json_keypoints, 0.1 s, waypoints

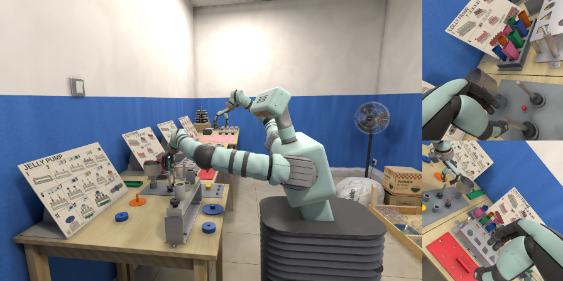R 433 -394 308, -1 0 -100, 100 8 -1, 39, tips 12 13 105, 18 65 106, 4 65 105. L 674 -99 122, 0 0 -100, -87 49 0, 21, tips 13 -22 104, 18 -56 105, 3 -56 105. Base. Camera 286 951 467, 15 -97 -18, -99 -15 -2
{"right": {"points": [434.1, -394.5, 428.3, 403.6, -396.7, 308.5, 462.9, -392.0, 308.1], "thumb": [12.4, 13.3, 104.6], "index": [17.9, 65.1, 105.6], "middle": [3.9, 65.5, 105.4]}, "left": {"points": [673.6, -99.9, 242.0, 656.1, -89.3, 121.9, 692.2, -109.6, 122.0], "thumb": [12.7, -22.4, 104.5], "index": [17.6, -56.4, 105.3], "middle": [3.3, -56.5, 105.0]}, "base": [0.0, 0.0, 0.000]}

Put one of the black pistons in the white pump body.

{"right": {"points": [434.4, -393.2, 428.3, 403.9, -395.3, 308.5, 463.2, -390.6, 308.1], "thumb": [12.2, 13.0, 104.5], "index": [17.8, 65.6, 105.6], "middle": [4.0, 66.0, 105.3]}, "left": {"points": [673.1, -99.9, 242.4, 655.3, -89.1, 122.4, 691.8, -109.4, 122.4], "thumb": [13.0, -23.1, 104.5], "index": [17.7, -56.6, 105.3]}, "base": [-0.1, -0.1, 0.001]}
